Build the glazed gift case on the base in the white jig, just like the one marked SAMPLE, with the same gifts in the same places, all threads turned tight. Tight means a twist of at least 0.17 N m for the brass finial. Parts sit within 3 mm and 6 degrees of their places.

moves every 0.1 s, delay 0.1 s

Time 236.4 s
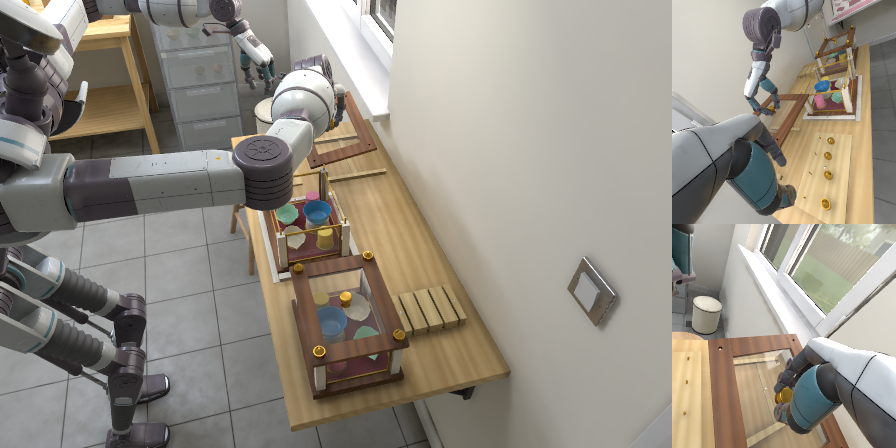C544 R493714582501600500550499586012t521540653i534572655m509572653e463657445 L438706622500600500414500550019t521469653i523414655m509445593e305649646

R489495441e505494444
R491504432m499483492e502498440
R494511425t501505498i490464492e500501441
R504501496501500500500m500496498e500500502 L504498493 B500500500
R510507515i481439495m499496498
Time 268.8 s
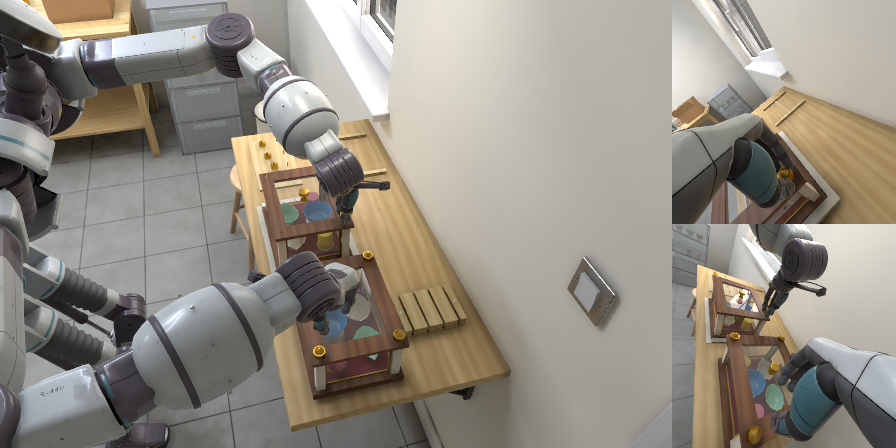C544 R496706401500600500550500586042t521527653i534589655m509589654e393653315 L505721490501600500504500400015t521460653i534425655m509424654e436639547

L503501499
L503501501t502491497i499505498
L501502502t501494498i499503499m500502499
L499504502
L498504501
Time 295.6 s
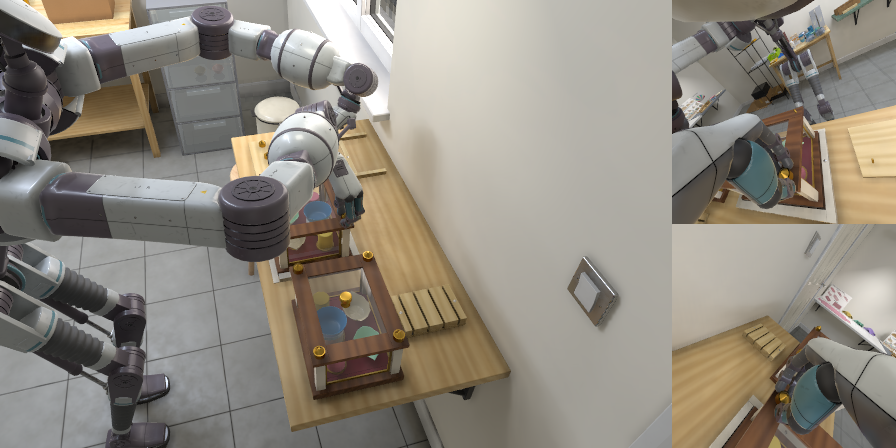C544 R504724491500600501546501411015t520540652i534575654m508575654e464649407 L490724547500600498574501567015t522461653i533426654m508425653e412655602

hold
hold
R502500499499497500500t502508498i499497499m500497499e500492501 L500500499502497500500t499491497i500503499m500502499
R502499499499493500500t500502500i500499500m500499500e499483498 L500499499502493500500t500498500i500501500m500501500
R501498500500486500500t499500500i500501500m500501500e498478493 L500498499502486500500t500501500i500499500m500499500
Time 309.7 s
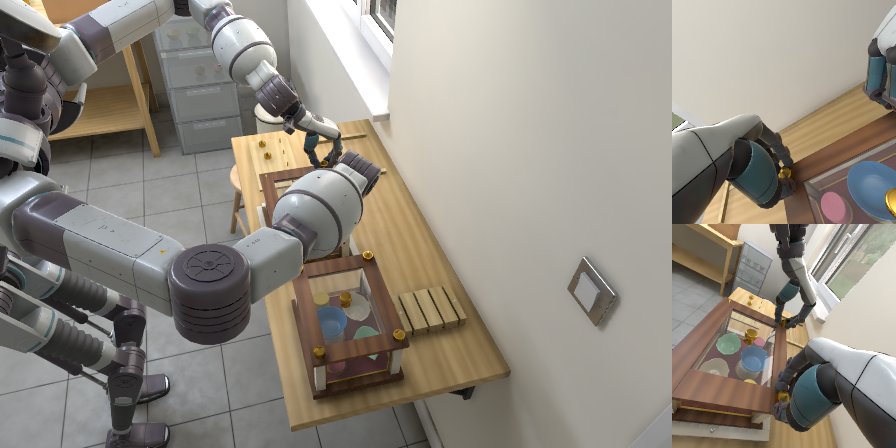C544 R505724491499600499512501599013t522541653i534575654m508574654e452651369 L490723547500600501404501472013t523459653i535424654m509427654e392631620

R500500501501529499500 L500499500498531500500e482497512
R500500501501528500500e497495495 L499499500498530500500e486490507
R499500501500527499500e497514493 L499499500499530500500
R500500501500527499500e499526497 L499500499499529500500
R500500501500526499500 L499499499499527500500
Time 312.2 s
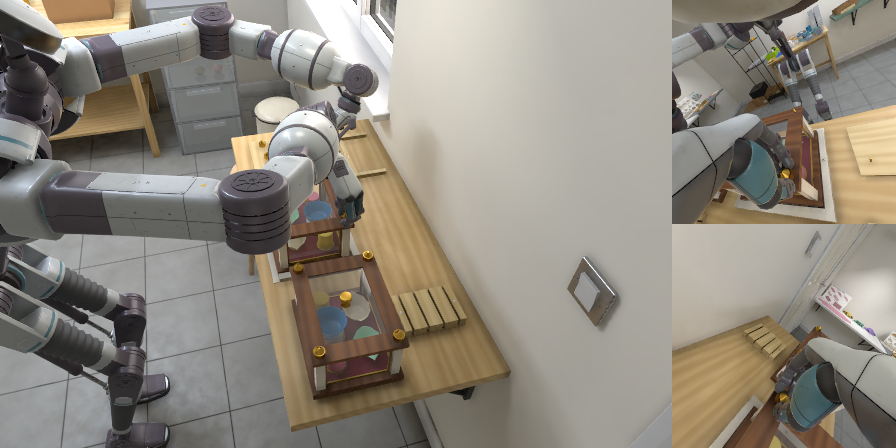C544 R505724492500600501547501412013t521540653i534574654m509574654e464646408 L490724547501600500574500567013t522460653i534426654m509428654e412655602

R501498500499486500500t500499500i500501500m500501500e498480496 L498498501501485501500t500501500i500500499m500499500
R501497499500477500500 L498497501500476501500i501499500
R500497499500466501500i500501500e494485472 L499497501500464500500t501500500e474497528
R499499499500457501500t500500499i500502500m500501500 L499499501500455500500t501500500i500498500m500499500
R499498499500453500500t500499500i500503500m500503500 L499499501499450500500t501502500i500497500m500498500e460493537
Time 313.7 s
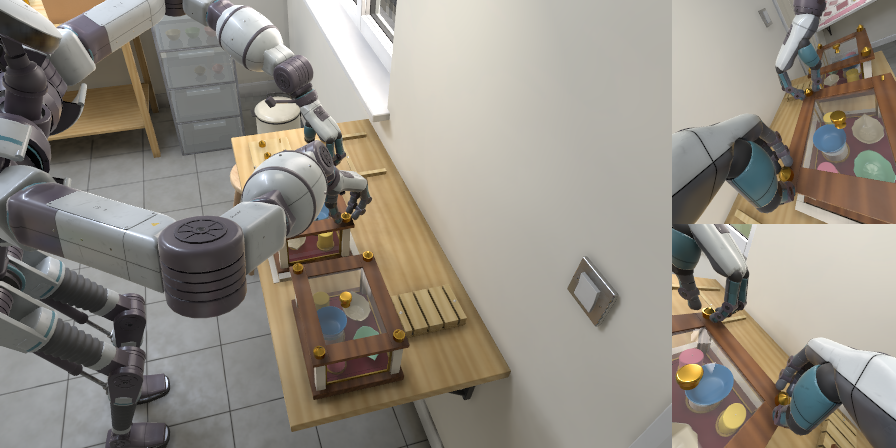C544 R505723491500600500580500560024t521535654i534580654m509580654e451637370 L490723548500600500417500556022t522464653i535422654m509422654e382634628

R501500499500476501500 L500501500500473500500e497522505
R502498500500475500500 L500500500500472499500m500503499e499529504
R501502500500474501500 L499503500500472500500m500502500e502529502
R502499500501473501500e501516498 L501499500500471499500
R501500500501471501500e502536497 L500500499501469500500m500503500
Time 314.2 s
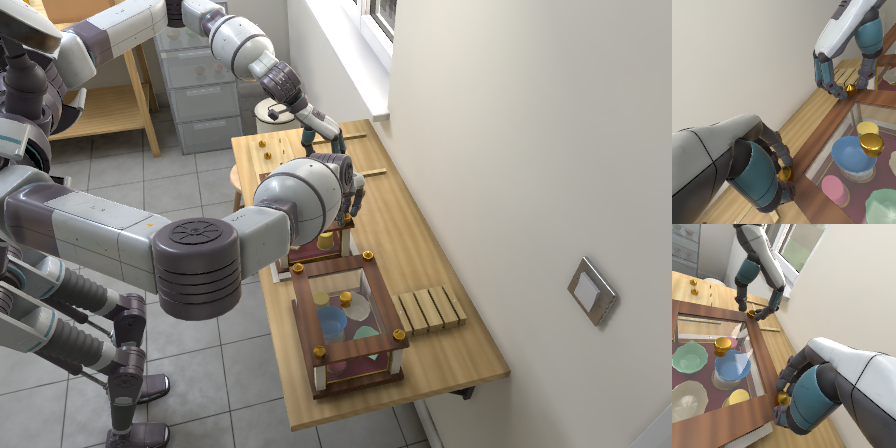C544 R505723492500600500545500589024t521535654i534580654m509580654e450636368 L490723548500600499400500509022t522464653i535421654m508423654e381643629

R500501499500470500500e504543501 L500500499501468500500
R500501499500469500500 L501500499501467500500i499501500m500500501
R500501501500465501500e508534516 L500501500501463500500
R500499502500461501500 L500501500501458500500
R500501501500457501500 L501501499501454500500i500502500m501500499e538503469
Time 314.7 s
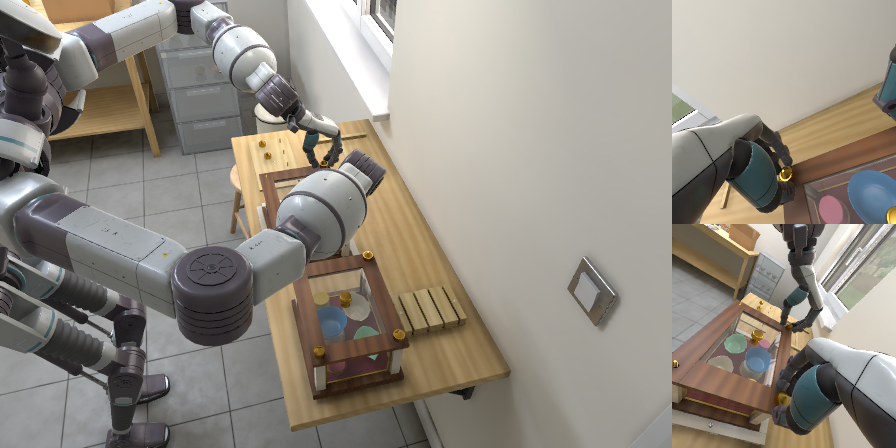C544 R505723491501600501487500599024t521535654i534580654m509580654e452653370 L490722548501600498414500449022t522464653i534421654m508424655e390646623

R501501500499454501500 L501501498501451501500
R501500500499453501500 L502499498502450501500m500499500e539507463
R500499502499453501500 L501500498502450501500e538490459
R499500502499457501500 L500501499502454501500e532472461
R499500501498465501500e510493541 L500500500502464501500e525469466
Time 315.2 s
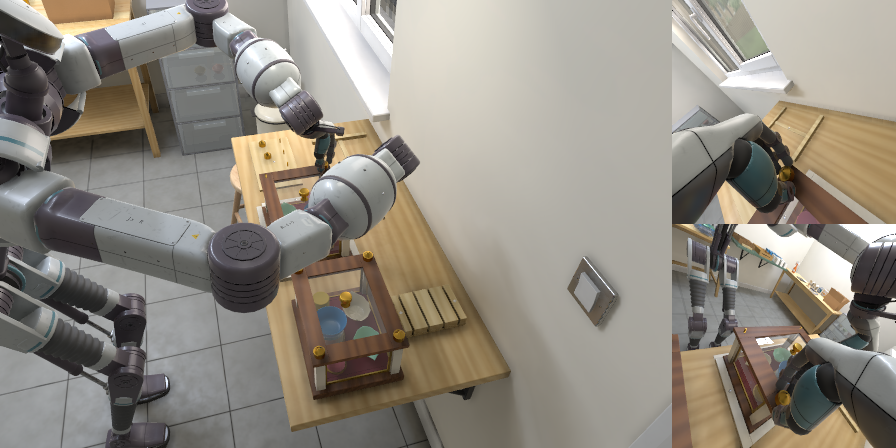C544 R505723491500600502418499557024t521535654i534580654m509580654e460661391 L490723547501600498485498401021t522464653i534422654m508423654e409647606

R499502500498477500500 L500500500502477501500e516478476
R499500501499489500500 L501499500501489500500i500499500
hold
hold
hold
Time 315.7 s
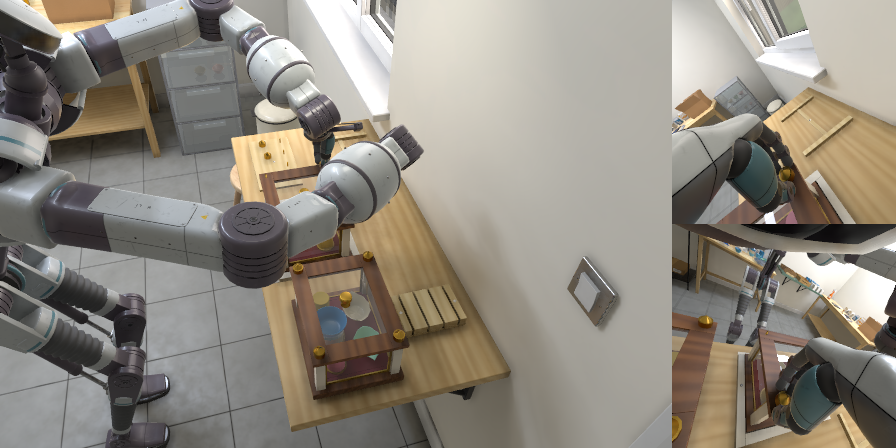C544 R505723491500600501405499532024t521535654i534580654m509580654e463660402 L490723547501600499514499401022t522464653i534422654m508423654e416638596

Rt500504500i500497500m500497500 L500500500t500499501i499502501m501503500e501492497
R501501499499501500500t500506500i500495500m500495500 L500500500500501500500t500497501i499504501m501505500e501488496
R500500499500502500500t500506500m500495500 L500499499500502500500t500496500i499505500e500488497
R500500500500503500500t500500499i500495500m500495500 L499500500500503500500t500495500i500502499m500501500e500491498
R500500500500504500500t500505498i500499499m500499499 L500500499500504500500t500497499i500504499m500501499e499494500
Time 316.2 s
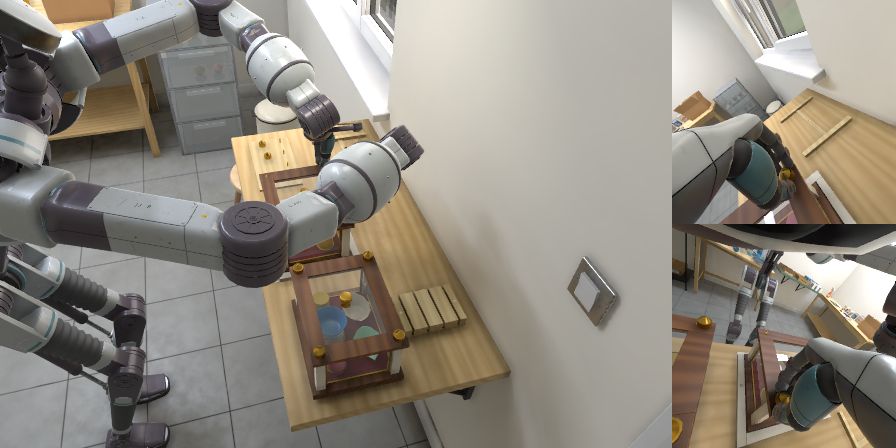C544 R505723491500600501406500534017t521538654i534576655m509576655e463659402 L490723547501600499512499401017t522462653i534424655m509427655e416634595

R500500500500505500500t501510497i499497499m500497498 L500500500500506500500t500492498i499506498m499504498e498496502
R500500500500512500500t502516496i499496498m499496497 L500500500500512500500t500488496i498509497m499507497
R499500500500521500500t502515496i499494498m499494497e495499478 L499500500500521500500t501486496i498509497
R499500500501533500500 L499499501500533500500
R499499500501542500500e487497455 L499499501500544500500
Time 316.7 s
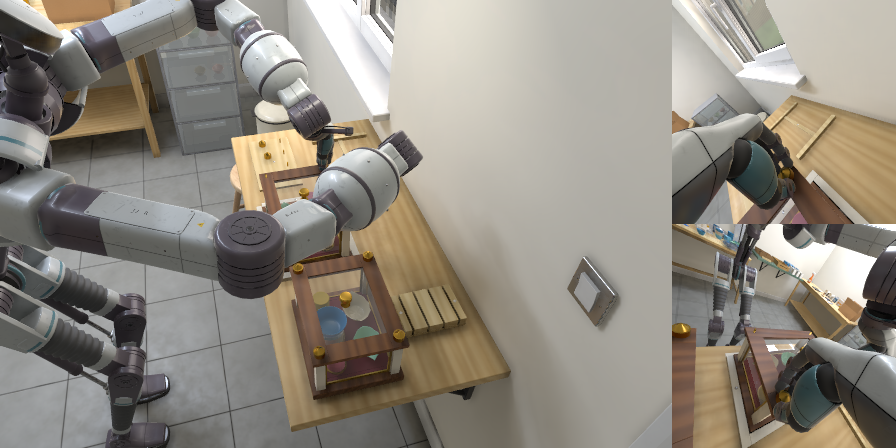C544 R505724491500600500417500557014t521541653i534575654m509576654e462659397 L490724547501600500486500401013t522460653i534425655m508428654e414631597

R498499500501546500500 L499499501499549499500t500487496
R499499500501546499500e483491453 L499499501499549499500
R499499501502543499500 L498499501499546499500
R499499501502540499500e485484466 L498499501499543499500
R500499501502537499500 L499500501499540499500
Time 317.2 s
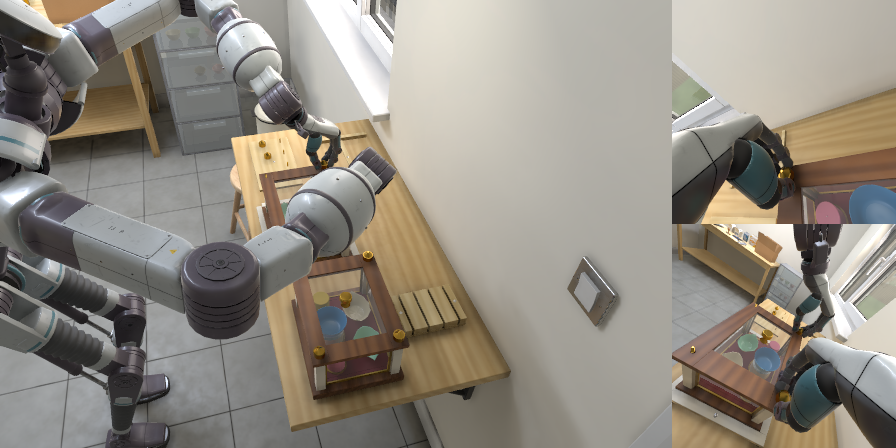C544 R505724491499600499485501599014t522541653i534575654m508575653e454656375 L490723547500600501416500446013t522459653i534424655m508428654e398629614

R500499501502533499500e491479482 L499499501498535500500e472501520
R500499501502530499500 L499499501498532500500
R500499501501528499500 L499499500498531500500e482498513
R499499500501528500500e496495493 L499499500499530500500
R500499501500528500500e497513494 L499500500499529500500
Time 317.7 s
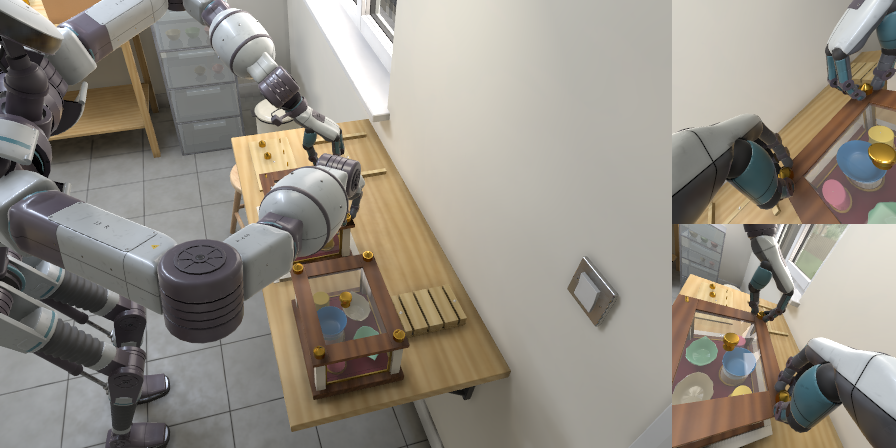C544 R505724491500600500543500590014t522541653i534575654m508575653e450645366 L490724548500600501400500507013t522459652i534424655m508427654e386629624

R500499501500527499500e499524498 L499500500499529500500
R500500500500525499500 L499499500498527500500
R500500500500524499500 L499499500498525500500
R501499501500523499500 L500499500499524500500e496526508
R501499501499523500500 L500499499499525501500e498542509
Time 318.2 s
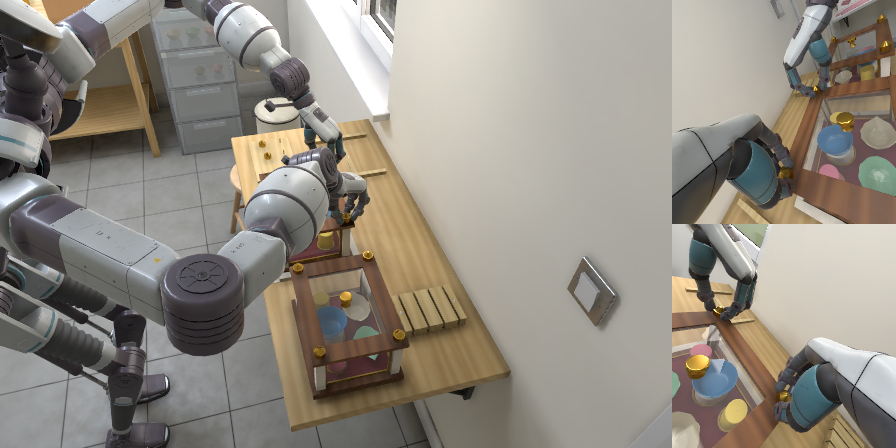C544 R505724491500600501580500561014t522541653i534575654m508575653e450652365 L490724548501600501416500554013t521459652i534425655m508427654e383628625

R501499501499526500500 L499499499499527501500e498550508
R501499500499528499500 L499499499499529501500
R501499500499529499500 L499499499500531501500
R501499499499533500500e513503528 L499500498500535500500
R501499499499538500500 L499500498500539500500
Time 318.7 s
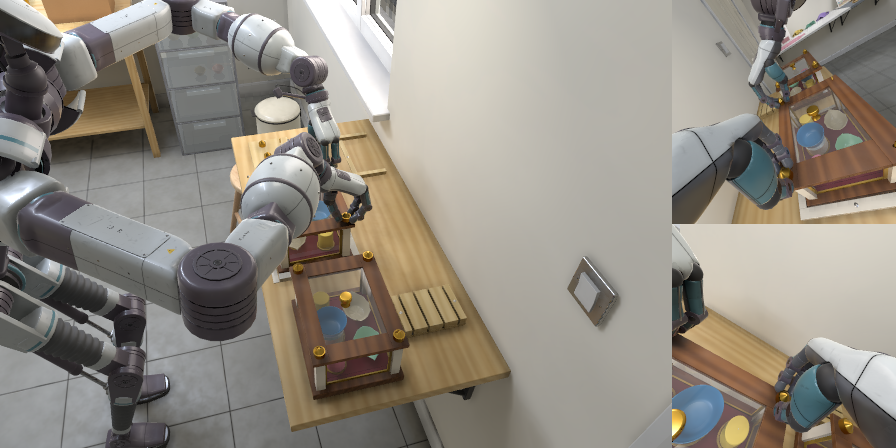C544 R505724491500600501599500515014t522541653i534575654m508575653e453654373 L490724548501600501456500590013t521460652i534425655m508427654e384648627

R501499500499542500500t500513496i498494498m500496499e516503541 L499500498500544501500e532516476
R502499500498544500500 L500500498500547502500
R501499499498546500500e514504549 L500499498501549502500e542506464
R500500499498547501500e513488550 L500499498502550501500
R500499499498543501500e511473548 L499499498502545501500
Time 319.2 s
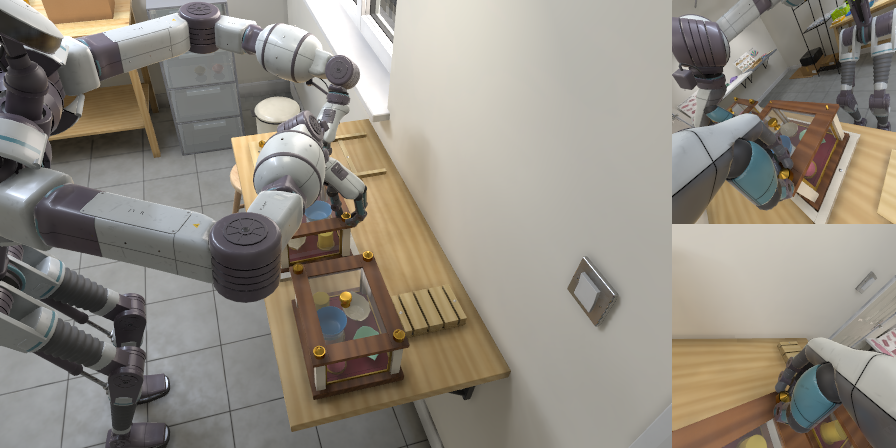C544 R505724492500600502580501440014t521540653i533574654m508575654e461657393 L490724548501600499538500593013t520460653i533426654m508428654e400657615

R500499499498534501500e507470539 L499499498502535501500e527492470
R500499498498523501500e504479527 L499499499502522501500
R500499498498511501500 L499499499502510501500
hold
hold
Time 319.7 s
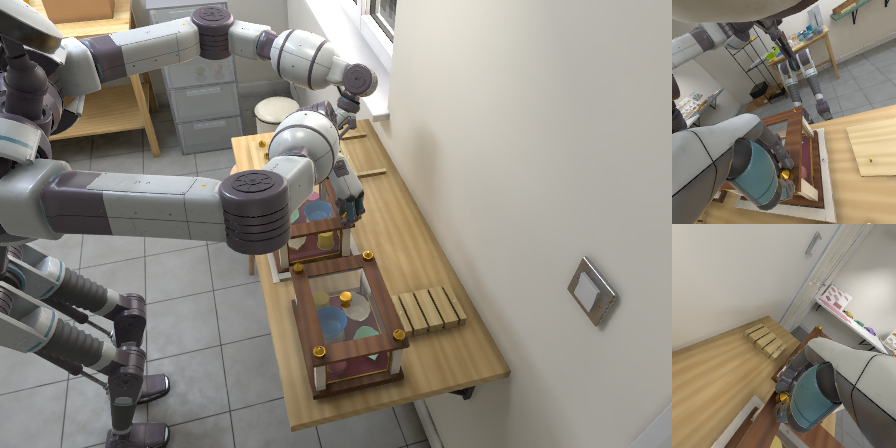C544 R505724492500600501546501411014t521540653i533574654m508575654e464646409 L490724547501600499575500566013t521461653i533427654m508428654e412655602

R499499498499497500500t501511497i499496499m500497499e499491499 L499499500501497500500t501489497i499505498m500504498
R499499498499493500500t500504499i500499500m500499500e499486499 L498499500501493500500t500496499i500502499m500502499
R499498498499485501500t500499500i500501500m500501500e498481494 L498498500501485501500t500501500i500499500m500499500
R499497498500477501500 L498497500500476501500e485497518
R499497498500466501500t499500500i500501500m500501500e494486473 L499497501500464500500t501500500i500498500m500499500
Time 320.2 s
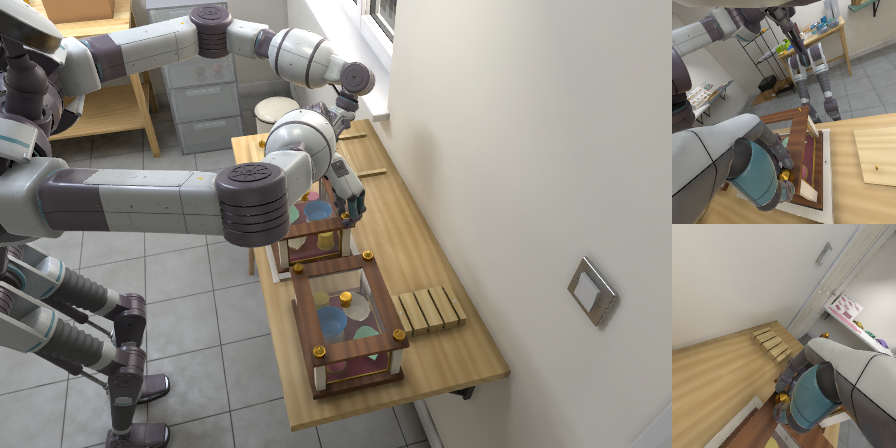C544 R505724492500600500559500420017t521538653i533575654m508576654e464641408 L490724547500600500564500577016t520464653i534426654m508427654e410655604

R498499498500457501500t499500500i500501500m500501500 L499498502500455500500t501500500m500499500
R498499499500453500500t499499500i500503500m500503500 L498499502500450500500t501501500i500497500m500498500e459496538
R499500498500454500500t499499499i500502500 L499500501500450499500t501502499m500498499
R499500498500456500500t500499499 L500499502499453499500e462485530
R499501498500459500500 L499500502499456499500t501500500
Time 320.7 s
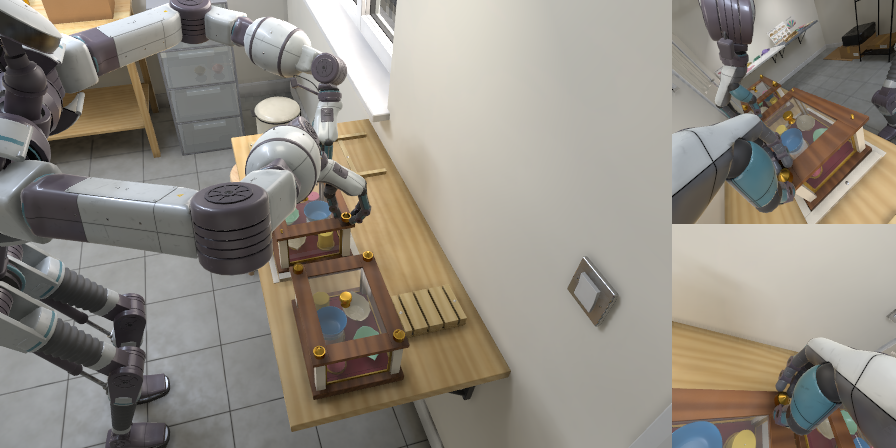C544 R505723492500600499599500484021t520536653i533578654m508579654e459637389 L490723547499600502486498599022t521465653i534423654m508423654e394652620

R500500499501463501500t501500500i500501500 L499499501499460499500t500498500
R500500498501468501500i500502500m501501500 L499499500499466498500e481477511
R500501498501472500500t501500501 L500500501499470498500t500499500m499503499
R500501499501473500500i500502501e491499482 L499500501499471499500e492473502
R501501499501474501500 L499500501499473499500m500503499
